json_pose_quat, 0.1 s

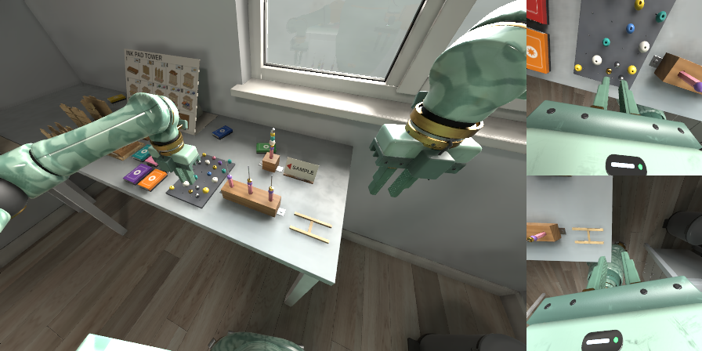R 439 -188 212, 0 1 -100, 0 -100 -1, 26. L 513 284 79, 1 -1 -100, -16 -99 1, 18. Base. Camera 205 11 475, 66 9 -74, 14 -99 0
{"right": {"position": [0.439, -0.188, 0.212], "rotation": [0.003, -1.000, 0.000, 0.001], "gripper": 0.026}, "left": {"position": [0.513, 0.284, 0.079], "rotation": [0.004, 0.997, -0.081, 0.004], "gripper": 0.018}, "base": [0.000, 0.000, 0.000]}

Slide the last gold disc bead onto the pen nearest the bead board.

{"right": {"position": [0.440, -0.188, 0.212]}, "left": {"position": [0.512, 0.296, 0.050], "rotation": [-0.001, 0.996, -0.088, 0.002]}, "base": [0.000, 0.000, -0.001]}
